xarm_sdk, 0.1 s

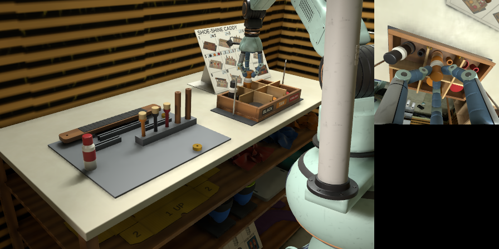R 496 -353 130, -3 1 -100, -20 -98 0, 21, tips 0 -19 146, 16 10 146, -16 9 147. Base. Camera -281 782 527, 64 -64 -43, -70 -71 2
arm.set_servo_cartesian([495.5, -352.8, 130.2, -179.9, 1.6, -11.6])
arm.set_gripper_position(124)
arm.move_thumb(0.0, -18.6, 146.3)
arm.move_index(16.1, 9.5, 145.8)
arm.move_middle(-15.5, 8.8, 146.9)
base.move(0.0, 0.0, 0.0)

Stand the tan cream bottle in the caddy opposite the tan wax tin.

arm.set_servo_cartesian([494.9, -353.6, 128.2, -179.7, 2.1, -11.5])
arm.set_gripper_position(37)
arm.move_thumb(0.0, -6.7, 140.6)
arm.move_index(4.5, 2.3, 139.9)
arm.move_middle(-2.3, -1.9, 138.9)
base.move(0.1, 0.1, 0.0)
